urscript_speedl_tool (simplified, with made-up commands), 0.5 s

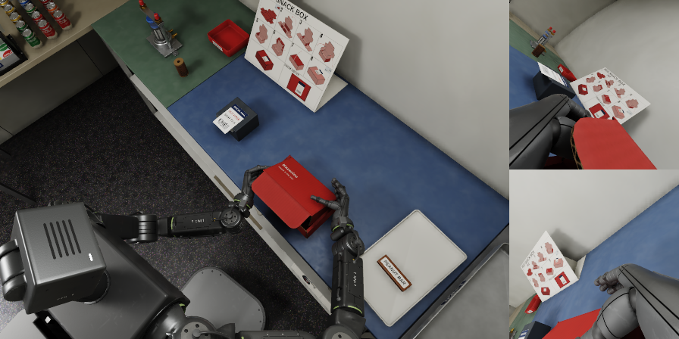R 97 1008 405, -67 10 73, 73 27 63, 81, tips 13 -11 103, 18 89 104, 4 89 106, -9 91 101, -19 87 86. L -76 1009 481, 90 4 44, 44 3 -90, 0, tips 14 -32 105, 19 -45 105, 3 -45 105, -11 -44 102, -23 -46 91. Base. Camera 1979, -11 90 43, 99 12 0

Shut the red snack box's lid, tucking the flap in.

right: speedl(in_tool([0.000, 0.000, 0.000, 0.00, 0.00, 0.00]), a=5)
right: rq_move(0)
right: set_thumb([0.000, 0.000, 0.000])
right: set_index([0.000, 0.000, 0.000])
right: set_middle([0.000, 0.000, 0.000])
right: set_ring([0.000, 0.000, 0.000])
right: set_little([-0.007, 0.001, -0.002])
left: speedl(in_tool([0.000, 0.000, 0.000, 0.00, 0.00, 0.00]), a=5)
left: rq_move(189)
left: set_thumb([-0.002, 0.031, 0.001])
left: set_index([0.000, -0.028, 0.001])
left: set_middle([0.000, -0.027, 0.002])
left: set_ring([0.000, -0.029, 0.001])
left: set_little([0.000, -0.020, 0.000])
set_base([0.000, 0.000, 0.000])
